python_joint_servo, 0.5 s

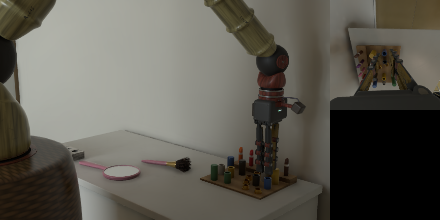R joints 17 40 27 67 0 45 -112, 698 -205 77, 0 0 -100, -100 -7 0, 27. Torso joints 248. Base. Camera -308 -874 477, 67 71 -21, 73 -69 -1
arm.servo_j([0.301, 0.702, 0.471, 1.171, 0.006, 0.787, -1.947])
arm.gripper.move(0.027)
torso.move(0.248)
base.move(0.000, 0.000, 0.000)

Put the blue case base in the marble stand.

arm.servo_j([0.297, 0.749, 0.479, 1.147, 0.006, 0.759, -1.970])
